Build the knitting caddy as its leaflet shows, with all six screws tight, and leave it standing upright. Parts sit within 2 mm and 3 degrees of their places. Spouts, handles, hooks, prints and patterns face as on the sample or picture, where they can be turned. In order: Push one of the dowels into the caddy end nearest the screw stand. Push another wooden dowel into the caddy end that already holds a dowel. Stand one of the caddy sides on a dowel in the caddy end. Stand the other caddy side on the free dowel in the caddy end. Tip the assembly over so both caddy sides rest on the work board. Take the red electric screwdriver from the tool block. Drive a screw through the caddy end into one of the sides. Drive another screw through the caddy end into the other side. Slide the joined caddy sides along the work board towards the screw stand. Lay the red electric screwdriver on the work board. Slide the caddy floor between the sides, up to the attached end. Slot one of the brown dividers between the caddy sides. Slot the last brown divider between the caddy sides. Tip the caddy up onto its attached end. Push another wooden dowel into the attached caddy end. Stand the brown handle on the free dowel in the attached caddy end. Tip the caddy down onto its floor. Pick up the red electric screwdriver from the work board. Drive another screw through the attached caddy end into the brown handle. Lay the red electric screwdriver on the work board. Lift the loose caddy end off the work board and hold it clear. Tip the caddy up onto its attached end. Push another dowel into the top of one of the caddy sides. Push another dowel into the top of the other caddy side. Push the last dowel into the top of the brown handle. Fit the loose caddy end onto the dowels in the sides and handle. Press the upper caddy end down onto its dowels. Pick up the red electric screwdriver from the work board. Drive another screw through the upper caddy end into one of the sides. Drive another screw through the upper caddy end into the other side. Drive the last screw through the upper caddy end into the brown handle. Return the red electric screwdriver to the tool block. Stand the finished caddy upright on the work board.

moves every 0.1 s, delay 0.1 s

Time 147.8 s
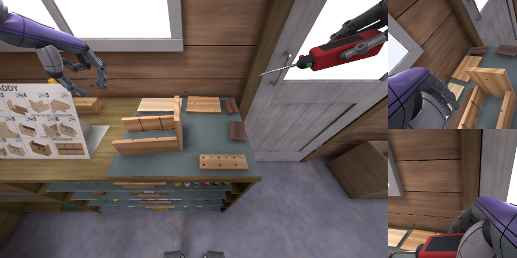C549 R580529330442581509503491600036t516520624i521571625m504571625r488570622e626532240 L439545320500600500444500417032t515477624i523430625m506430625r490460566e379531253 E500549

R489509494508486492500
R489509494508486492500
R489509494509486493500
R490509494509486493500
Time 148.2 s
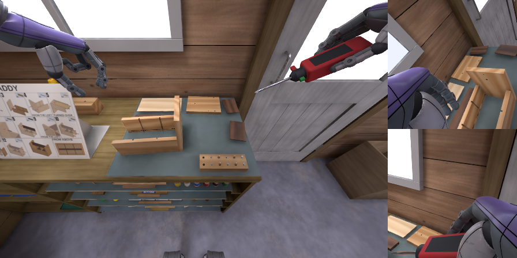C549 R575534328450586508480480596036t515520624i521571625m504571625r488570622e626532238 L439545320500600500444500417032t515477624i523430625m506430625r490460566e379531253 E500549

R490509494509486492500
R490510494508486492500
R489510494508486492500
R489509494508486492500
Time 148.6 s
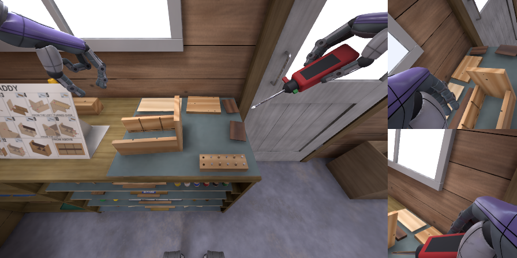C549 R571538325458590510458471586036t515520624i521571625m504571625r488570622e626532237 L439545320500600500444500417032t515477624i523430625m506430625r490460566e379531253 E500549

R489509493509486493500
R489509493509486493500
R489510493508486492500
R489510493508486492500
